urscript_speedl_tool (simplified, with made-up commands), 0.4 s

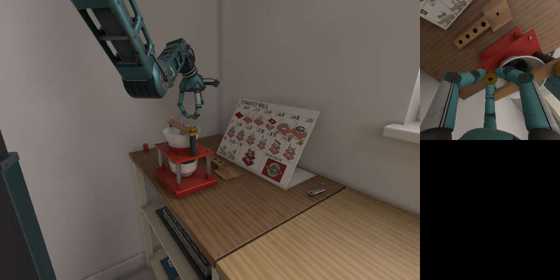R -67 179 840, 0 100 0, -54 0 -84, 21, tips 0 -18 151, 17 10 152, -16 9 151. Base. Camera 420, 0 32 95, 100 1 0

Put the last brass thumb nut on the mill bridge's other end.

speedl(in_tool([-0.164, 0.104, -0.057, 0.01, -0.02, -0.22]), a=5)
rq_move(244)
set_thumb([0.000, 0.000, 0.000])
set_index([0.000, 0.000, 0.000])
set_middle([0.000, 0.000, 0.000])
set_base([0.000, 0.000, 0.000])
